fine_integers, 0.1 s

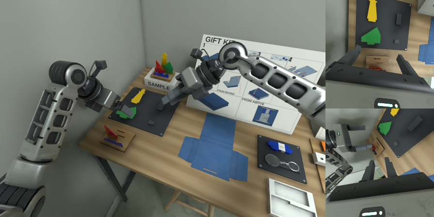R 478 -19 180, 1 71 -70, 53 -60 -60, 30. L 508 161 115, 35 -29 -89, -50 -86 9, 104. Base. Head 0 46. Camera 120 0 516, 69 0 -72, 1 -100 0
47847,-1894,17979,-22770,-6501,-2890,2958,50758,16129,11488,27785,-7220,6219,10372,0,0,0,55,8057

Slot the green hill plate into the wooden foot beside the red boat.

48055,-4048,19119,-22328,-5318,-2658,2958,54454,16466,8365,29590,-6176,4445,10372,-22,-1,1,63,8042
